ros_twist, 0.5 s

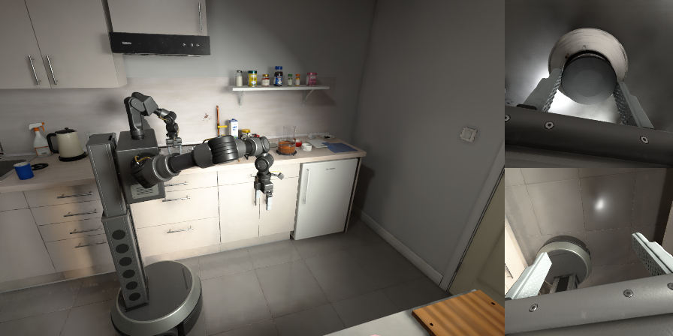R 565 -385 997, 0 0 -100, 0 -100 0, 110. L 268 584 959, 0 0 -100, 99 13 0, 71. Base. Camera 104 -1298 1618, 37 84 -40, 92 -40 1

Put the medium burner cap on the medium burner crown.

right_twist: {linear: {x: 0.000, y: 0.000, z: 0.000}, angular: {x: 0.00, y: 0.00, z: 0.00}}
right_gripper: {position: 0.110}
left_twist: {linear: {x: 0.000, y: 0.000, z: -0.017}, angular: {x: 0.00, y: 0.00, z: 0.00}}
left_gripper: {position: 0.061}
cmd_vel: {linear: {x: 0.000, y: 0.000}, angular: {z: 0.000}}
